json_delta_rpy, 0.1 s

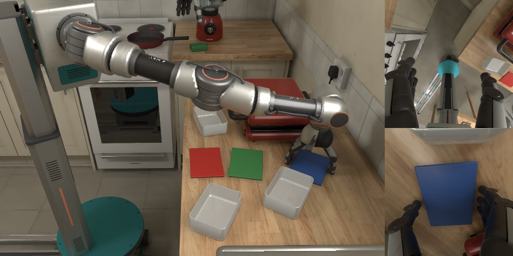R 622 -654 16, 0 0 -100, -53 85 0, 114, tips 0 -67 145, 23 65 147, 0 65 147, -23 68 147. L 557 37 320, 0 0 -100, 0 -100 0, 126, tips 0 76 145, 23 -74 147, 0 -74 147, -23 -74 147. Base. Camera -82 -1187 719, 38 73 -57, 88 -47 -1

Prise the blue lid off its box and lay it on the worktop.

{"right": {"position": {"x": -1.0, "y": -0.4, "z": 5.2}, "grip": 0.94, "thumb": {"thumb_x": 0.0, "thumb_y": -2.9, "thumb_z": -0.1}, "index": {"index_x": 0.0, "index_y": 2.6, "index_z": 0.0}, "middle": {"middle_x": 0.0, "middle_y": 4.0, "middle_z": 0.0}, "ring": {"ring_x": 0.0, "ring_y": 2.6, "ring_z": -0.2}}}
